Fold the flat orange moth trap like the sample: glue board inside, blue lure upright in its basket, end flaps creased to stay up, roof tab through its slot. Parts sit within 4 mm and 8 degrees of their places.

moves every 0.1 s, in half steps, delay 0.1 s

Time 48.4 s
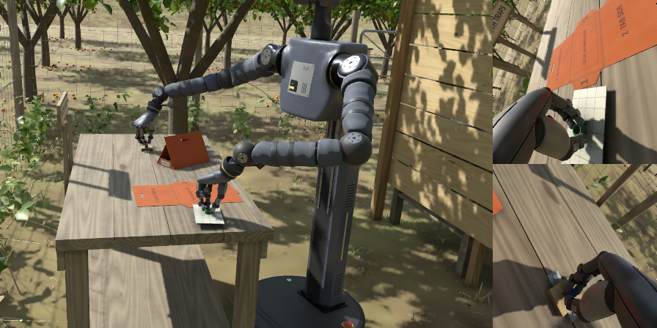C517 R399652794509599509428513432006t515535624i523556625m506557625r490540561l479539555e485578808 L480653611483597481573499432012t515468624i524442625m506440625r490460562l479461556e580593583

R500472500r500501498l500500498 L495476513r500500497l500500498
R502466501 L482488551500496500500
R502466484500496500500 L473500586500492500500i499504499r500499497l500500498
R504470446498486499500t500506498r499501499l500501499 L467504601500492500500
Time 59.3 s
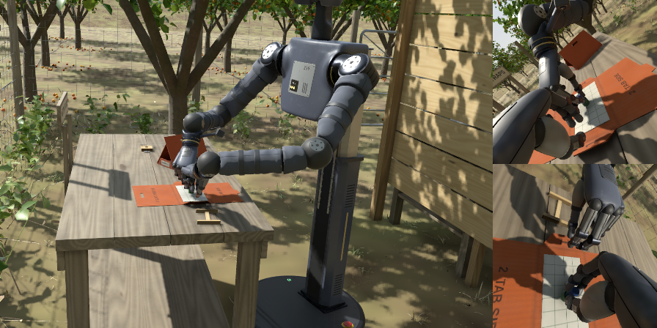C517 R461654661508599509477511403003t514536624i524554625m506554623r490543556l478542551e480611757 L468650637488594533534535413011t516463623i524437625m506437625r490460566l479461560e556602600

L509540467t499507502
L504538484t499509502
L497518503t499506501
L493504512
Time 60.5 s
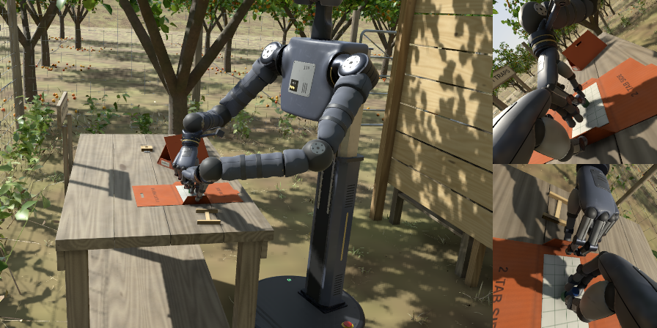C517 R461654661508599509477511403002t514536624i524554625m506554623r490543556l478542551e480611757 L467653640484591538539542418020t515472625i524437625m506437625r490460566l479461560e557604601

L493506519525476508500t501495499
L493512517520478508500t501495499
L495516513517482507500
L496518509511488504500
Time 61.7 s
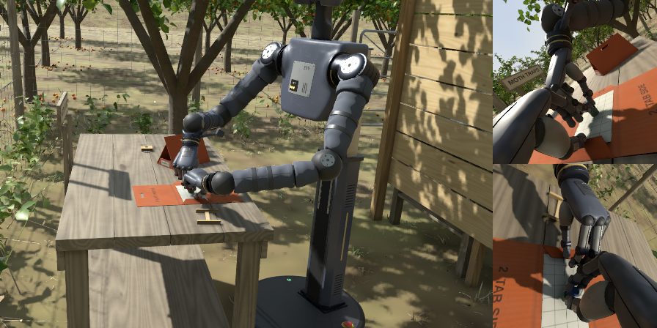C517 R461654661508599509477511403003t515536624i524554625m506554623r490543556l478542551e480611757 L466653645471582549548557433016t515468624i524437625m506437625r490460566l479461560e565612607

L504482480478524491500
L506480479480522492500
L509478478483514493500t500499500
L521480489493496495500
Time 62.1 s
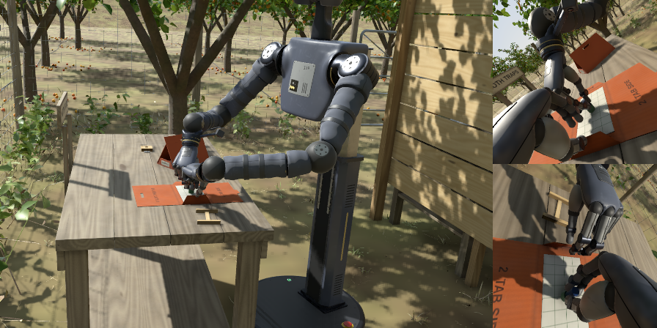C517 R461654661508599509477511403003t515536624i523554625m506554623r490543556l478542551e480611757 L467650641482590540540544420019t515471625i524437625m506437625r490460566l479461560e559605601

L537482504502478494500
L542488514507468492500
Rt504514495m501503503 L540492520509466493500
L533498526509466495500e567504483
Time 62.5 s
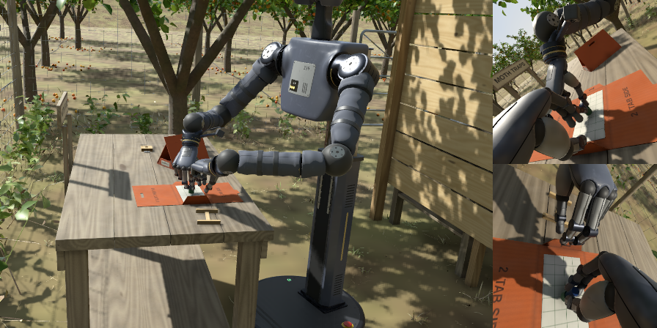C517 R461654661508599509477511403003t515536624i523554625m505554623r490543556l478542551e480611757 L475646641481591537554541427018t515470625i524437625m506437625r490460566l479461560e570605595

L530504529507466494500
L527510530507466494500
L526512532507466494500
L527514536507466494500
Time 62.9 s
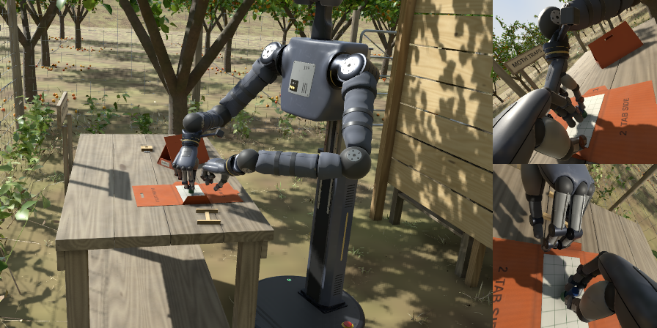C517 R461654661508599509477511403003t515536624i524554625m506554623r490543556l478542551e480611757 L481647648475590536572542445018t515470625i524437625m506437625r490460566l479461560e583605593

L524516542509466493500
L525516546509466493500
L526516544507466494500
L527516545507466494500
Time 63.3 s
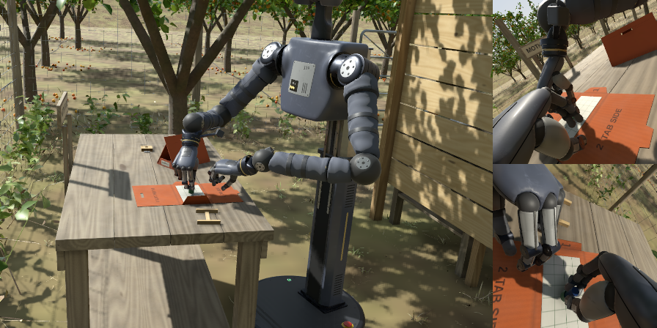C517 R461654661508599509477511403003t515536624i524554625m506554623r490543556l478542551e480611757 L487649657471589535585541467018t515470625i524437625m506437625r490460566l479461560e592611598

L527516541507468494500
L517512524503478497500
L504506506
hold
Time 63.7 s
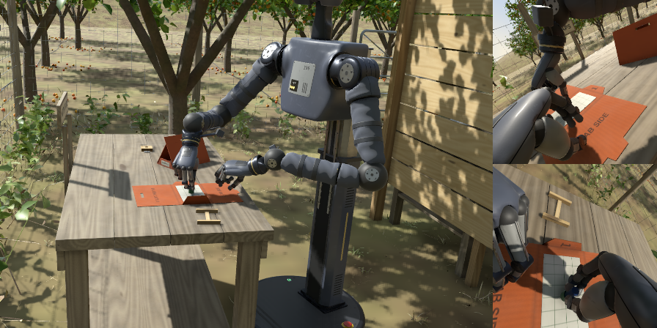C517 R461654661508599509477511403003t515536623i524554625m506554623r490543556l478542551e480611757 L492652664467589533591539486018t515470625i524437625m506437625r490460566l479461560e604622616

hold
hold
hold
L515504521503488497500
L533508541507474494500
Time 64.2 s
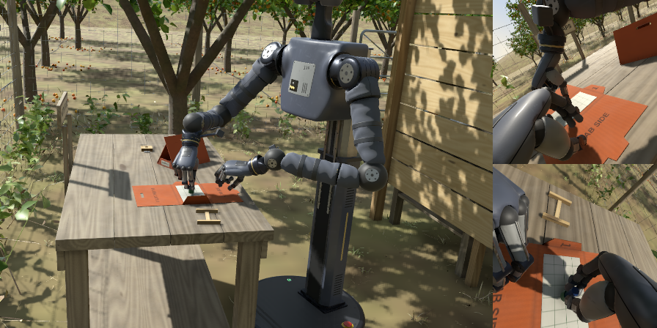C517 R461654661508599509477511403003t515536624i524554625m506554623r490543556l478542551e480611757 L491652664467589532591539485018t515470625i524437625m506437625r490460566l479461560e604622617

L548506553507466492500
L548502549505466493500
Rt503515495i498493497m500502503 L530502529501478496500
L508502507501492498500
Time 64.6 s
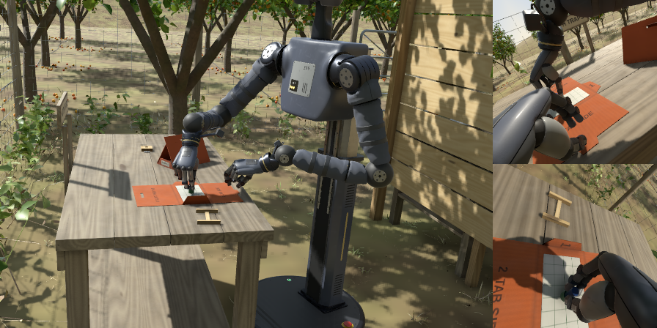C517 R461654661508599509477511403003t515536623i524554625m506554623r490543556l478542551e480611757 L500653673464589529593535507018t515470625i524437625m506437625r490460566l479461560e618626643

hold
hold
L497512501
L497522501
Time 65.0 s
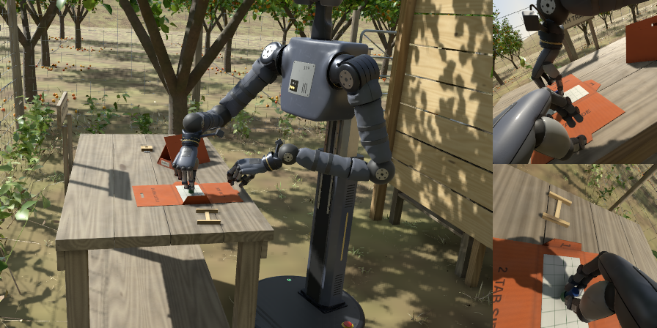C517 R461654661508599509477511403003t514536624i523553625m506553623r490543556l478542551e480611757 L501653674464589528593535511018t515470625i524437625m506437625r490460566l479461560e620626648

L496522500502500501500
L496516499
L493506497
L489502496
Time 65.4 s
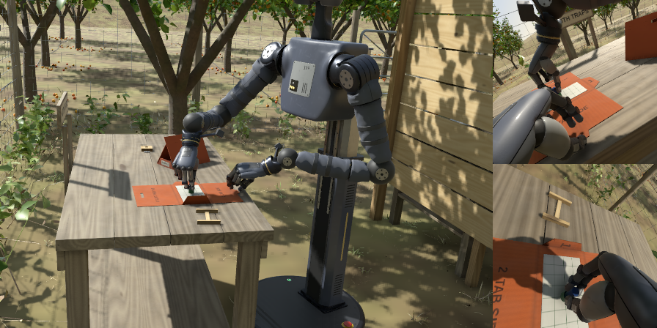C517 R461654661508599509477511403003t514536624i523554625m506553623r490543556l478542551e480611757 L501657674463588529593535511018t515470625i524437625m506437625r490460566l479461560e619626647

L488502497
L490500498
L490494498
L492486499t500497499
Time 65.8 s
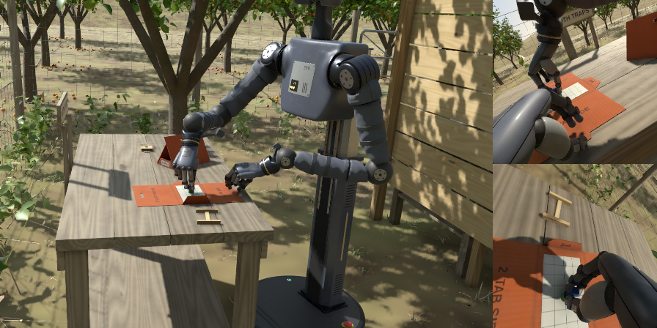C517 R461654661508599509477511403003t514536624i523554625m506553623r490543556l478542551e480611757 L499656674463589529593535511020t515472625i524437625m506437625r490460566l479461560e618626647

L492474499t500495499
L491464496
L483452495t500493498
L477444493t500492498
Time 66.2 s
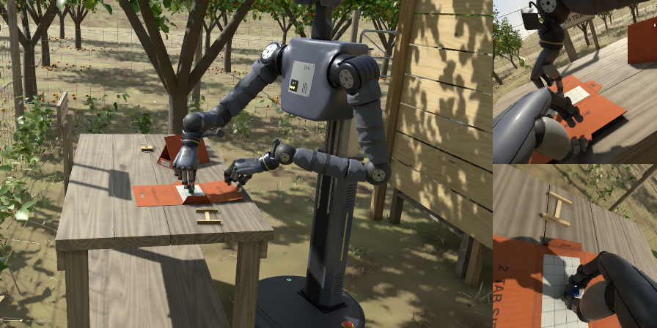C517 R461654661508599509477511403003t514536624i523554625m506553623r490543556l478542551e480611757 L498652674464589529593535511023t515474625i524437625m506437625r490460566l479461560e616627647

L469440492t499490498
L461442489t499488498e444512478
L451448487500502496500t499487497e424510457
L444456484499504491500t500485497e406506444
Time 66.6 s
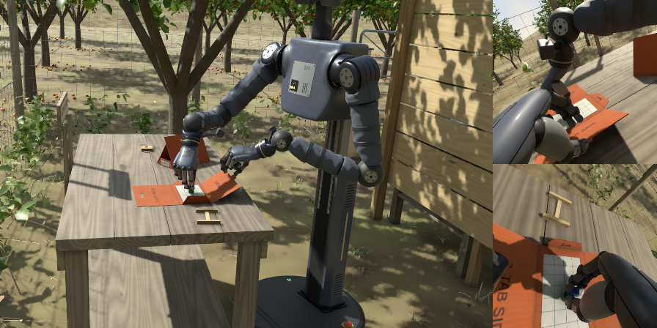C517 R461654661508599509477511403003t514536624i523554625m506554623r490543556l478542551e480611757 L494640672464589529593535511024t515476625i524437625m506437625r490460566l479461560e608629645

L436464483499504487500t499485497e392498441
L439478485500504485500t499485497e400492444
Rt503514495i499493497 L476502495500502496500t499487497e469494471
L521526506499498508500e550500498
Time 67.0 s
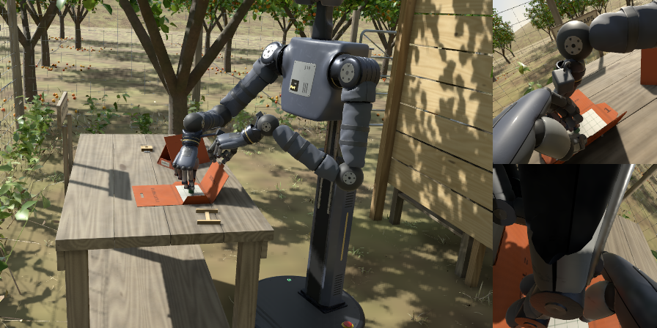C517 R461654661507599509477511403003t514536624i523554625m506554623r490543556l478542551e480611757 L485631670471591530596527508018t516470624i524437625m506437625r490460566l479461560e588628633

L552544514500494515500t500498500
L556554516500496515500t499504502
L548558515t499506502
L538554513t498507502
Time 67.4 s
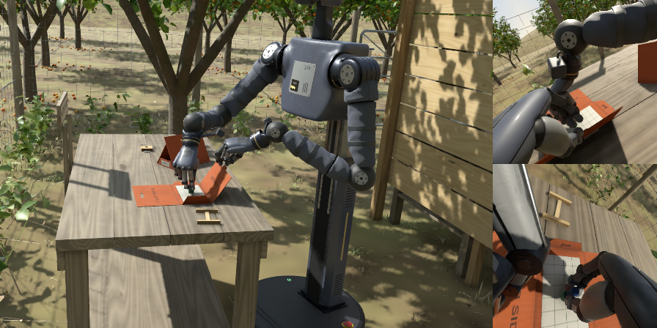C517 R461654661507599509477511403002t514536624i524554625m506554623r490543556l478542551e480611757 L492635671464589529593534510008t516460622i524437625m506437625r490460566l479461560e603628634

L534542511500498500500t498504501
L532528511t499503501
L523514507t500503501
L508504501t501502500
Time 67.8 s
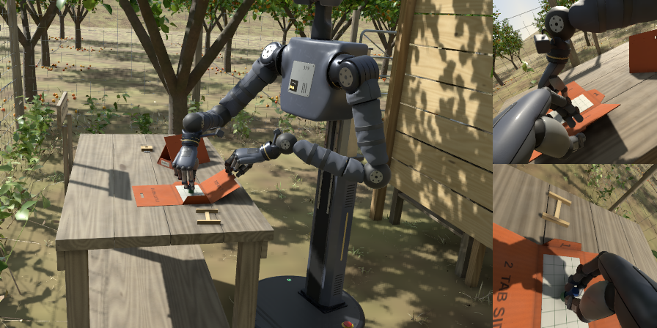C517 R461654661508599509477511403002t514536624i524553625m506553623r490543556l478542551e480611757 L500644674464589529593535511015t514467624i524437625m506437625r490460566l479461560e614626638

hold
hold
R502508505t503511496i498495498m500502502 L497490492492506503500t500495500i500503500m500504500
R502502505t501504499i499498500m500501501 L494478483484512507500i500504500m500505500
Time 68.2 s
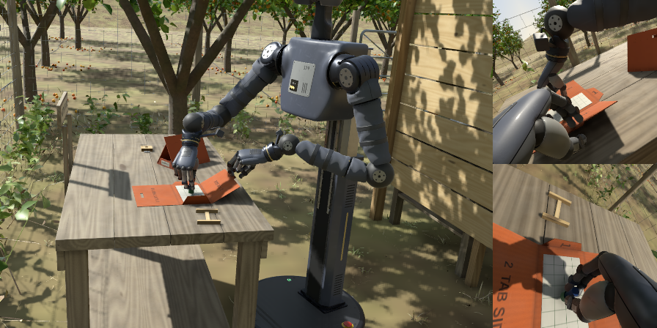C517 R461654661508599509477511403002t514536624i524553624m506553623r490543556l478542551e480611757 L501644674463589529593535511017t515469624i524437625m506437625r490460566l479461560e616626638

R501502503t500499500i500501500m500500499 L490474477482514508500m500505500
Rt500497500i500501499m500501499 L486476475482514508500t500496500i500504500m500505500
Rt500496500i500502499m500503500 L482480474481514510500t500496500i500504500m500505500
Rt500495500i500504500m500505501 L479484472481514510500t500496500i500504500m500505500
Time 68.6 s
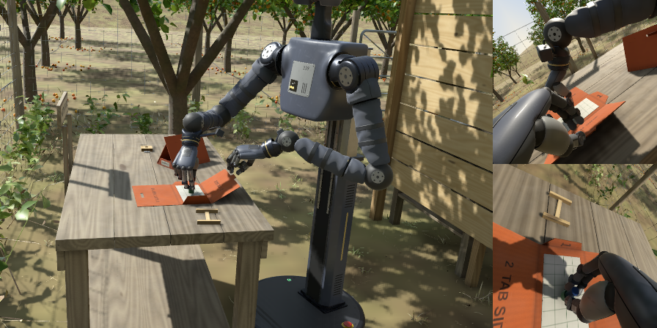C517 R461654662509599510477512403005t514535624i524555625m506555622r490543556l478542551e480611757 L499640670461590521591540498007t515464624i524441625m506442626r490460566l479461560e612625629

R500498500t500491500i501513500m500512502r500500503l501498502 L473490470482512508500t500496500i500504500m500506500
R500496500t500494501i500511501m501515503r500499504l500499503 L469492469482512508500t500496500i500504500
R498488499t501496501m501516503r500498507l500499504 L466496472482514508500t500496500i500505500
R498480499m500505501r500499504l500499503 L463498473481514510500t500497499i500501500m500502499
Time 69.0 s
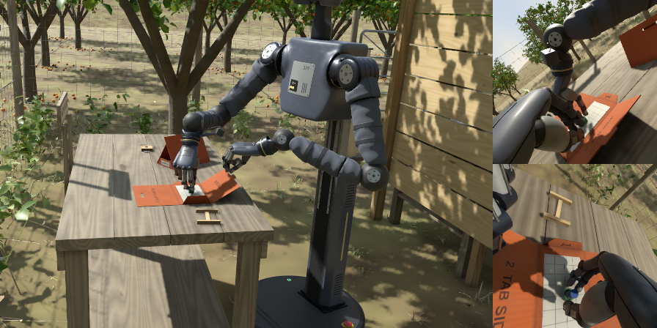C517 R462654662509599510477512403023t514527624i524566625m506565624r490542558l478541553e480611758 L493637663457589512588545483000t515460625i524446625m506449626r490460566l479461560e606622619

R500474500m500499500r500501503l501497504 L460502476481514510500t501491497i499503499m500504497r500500499l500500498
R501474503498498499500r500500502l501498503 L458504481482514508500r500500497l501500497
R497476514489490502500l501499503 L456508487482512508500t500495499i499501500m500502499
R492478527480482503500r500500502 L452512490482512508500i500501499r500500497l501500497
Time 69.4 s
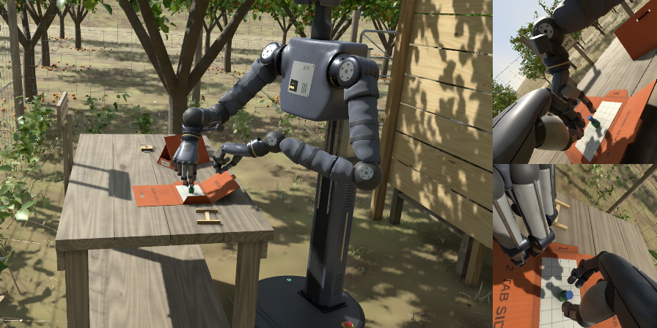C517 R461649662509599510478512403028t515526625i524568625m506569625r490542563l479538557e479610758 L485637657452588504582546467000t515457624i524448625m507449625r490460565l479461558e597619610

R490488541475478503500r500500502 L449516497481514510500r500500497
R490496548475476503500r500499501l500501501 L449518504481514510500i500502499r500499498l500499498
R490508552475476503500r500499501 L447522509482514508500
R488514558475476503500 L445524515482514508500
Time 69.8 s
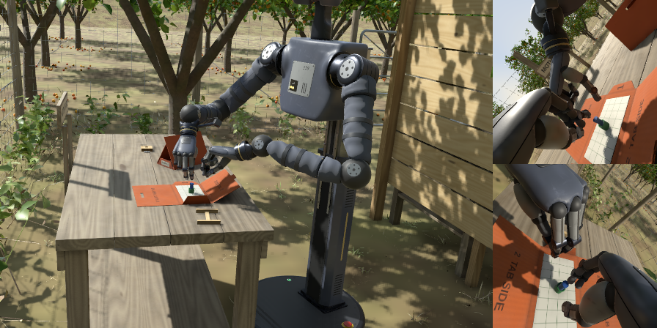C517 R460646668506600497490497400027t515526625i524568625m506569625r490541565l479538559e480607771 L475640656447585498576546455000t515457625i524447625m507449626r490460562l479461555e587618607

R483520564475478503500 L447528520482512508500
R479524571475478503500 L454526525484510509500
R474528578475476503500 L471516519491506505500
R473526575475478503500
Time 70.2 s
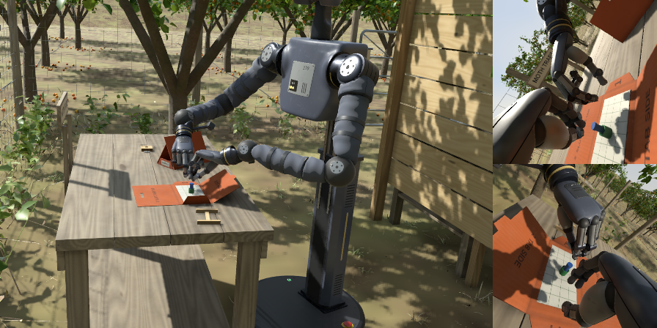C517 R456649682506597478510477403027t515526625i524568625m506569625r490540566l479539560e484603786 L462646660442581491568543441000t515457625i524447625m507449626r491459561l479460555e576617610

R484516547484486502500 L500500500500502500500
R496506516493494502500
hold
hold
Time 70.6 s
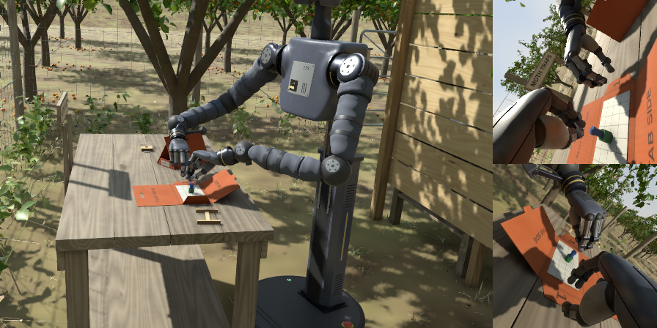C517 R452653692507594466520466408027t515526625i524568625m506569625r490540566l479539560e488602791 L461646661441580491567542439000t515457625i524447625m507449626r491459561l479460555e574617610

hold
hold
L502500501
hold
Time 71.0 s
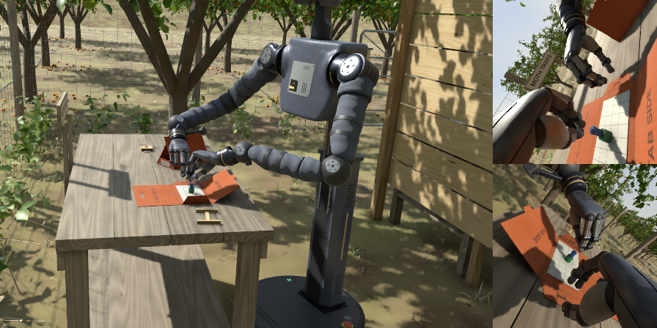C517 R452653692508594466520466408027t515526625i524568625m506569625r490540566l479539560e488602790 L461646661441580491567543439000t515457625i524447625m507449626r491459561l479460555e574617610

hold
hold
R500502500t500505500i500495500m500496500 L504508501500498500500
R500506500 L506516500
R500508500t500504500i500496500m500495500 L504518500
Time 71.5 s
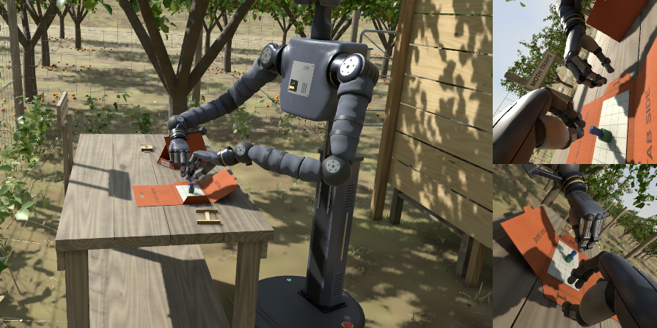C517 R452653692508594466520466408026t515526625i524567626m506568625r490540566l479539560e488602790 L461647661441580491567543439000t515457625i524447625m507449626r491459561l479460555e575618610

R502508501503500499500t500504499i500498500m500498500 L500516500
Rt499500500 L499516502
R500502500 L500516500t500494498i499503499m499504498
Rt500499500 Lt501491496i499504498m499506497r499499499
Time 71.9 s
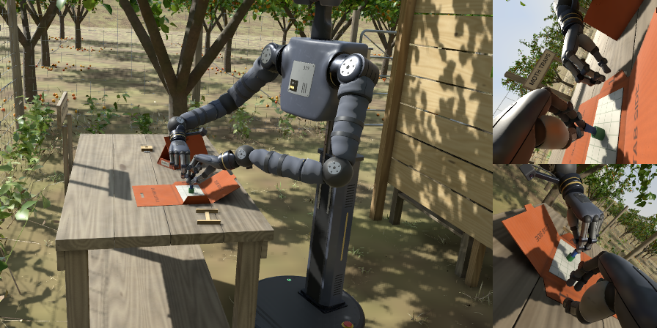C517 R452654692508594467520466408017t515532624i524563626m506564625r490540566l479539560e488603790 L462650661440580491567543440000t515457624i524448625m507449626r491459561l479460555e576619612

Ri500501500 Lt501490496i499505498
Lt502489496m500507497r500499498l500499499
Li498506498m500508496
R498502499 Lt502488495m499507496r500499498l500499498
R497510497497498501500 Lt502486495i498507498m499508496r500499498
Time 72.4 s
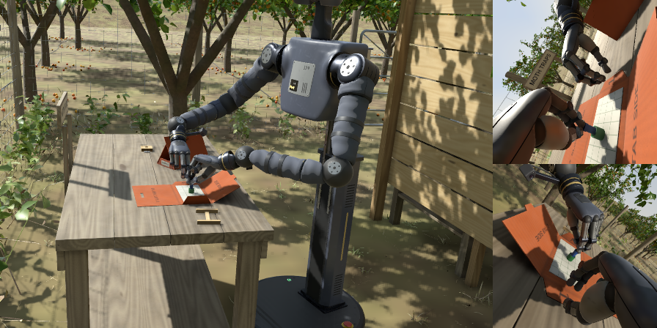C517 R452655692508594467520467408018t515531624i524564626m506564625r490540566l479539560e488603790 L461650661440580491567544440000t515456624i524448625m507449626r490458559l479459554e576619612

R498518495 Lt502485494l500500498
R499514491 Li499508497m499508496r500500498
R501506487 Lt502486494i499507497l500500499
R504502484
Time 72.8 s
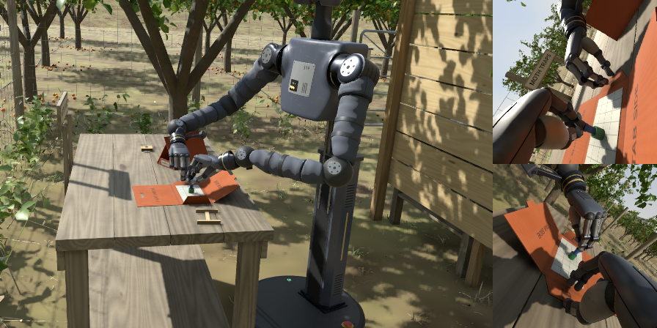C517 R452657691508594466521466409017t515531624i524564626m506564625r490540566l479539560e488604788 L462650661440580491567544440000t515455624i523448625m507449626r490457558l478459552e576619612

R503502486t500499501 Lt502485494i498507497m499508495
R503500488t500501500 Lr499499499
R502498490
R501496492t500505499
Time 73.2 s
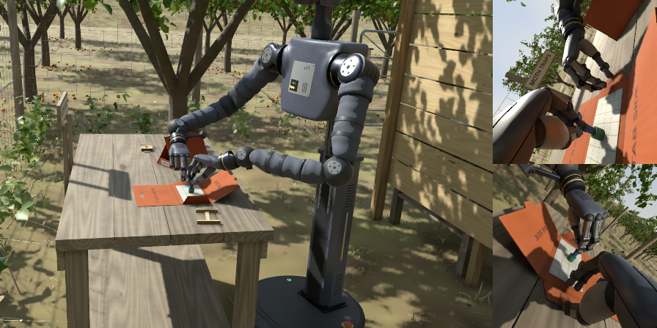C517 R452656689507594467521466408022t515527625i524564626m506564625r490540566l479539560e487605787 L462650661440580491567543440000t515454623i524448625m506450625r490458557l478459551e576619612

R501492492t501507499
R501488492t501509499 L503514499
R501488492t501510498
R502486490t501512498
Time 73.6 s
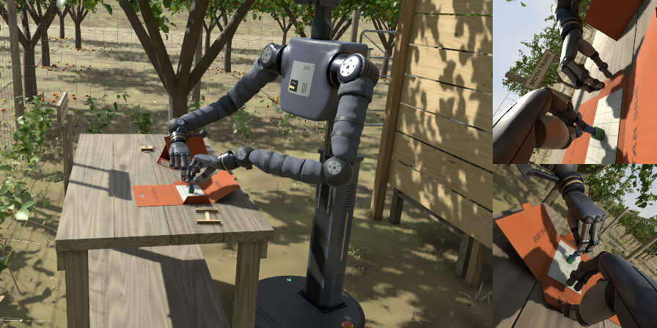C517 R453655688508594467521466408025t514524626i524564626m506564625r490540566l479539560e487604787 L461650661440580491567543440000t515454623i524448625m505450625r489457556l478459551e576619612

R503486488t501513497
R503486486498502499500t502515497
R503486486t502516496
R501486498t502516496
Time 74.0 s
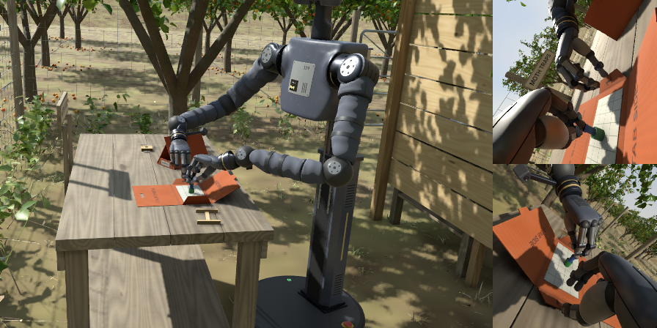C517 R453652687507594467521466408024t514524625i524564626m506564625r490540566l479539560e486604787 L462650661440580491567543440000t515454623i524448625m505450625r489457556l478459551e576619612

R499494514498498499500t502516496
R495520530t500504499
R491540533t499494502
R493536517t499491503
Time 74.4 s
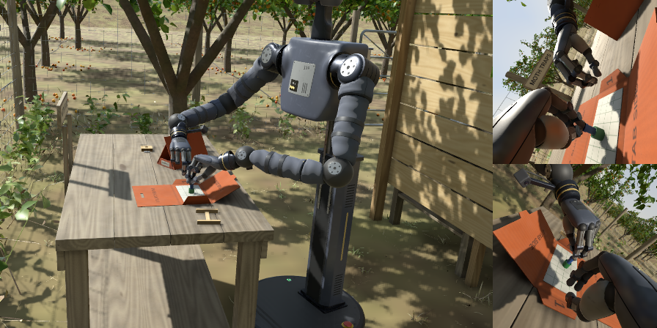C517 R453652689507594466521466408008t516540622i524564626m506564625r490540566l479539560e487603789 L462650661440580491567544440000t515454623i524448625m505450625r489457556l478459551e576619612

R499518497t499492502
R501504486
R502498484
R504492484
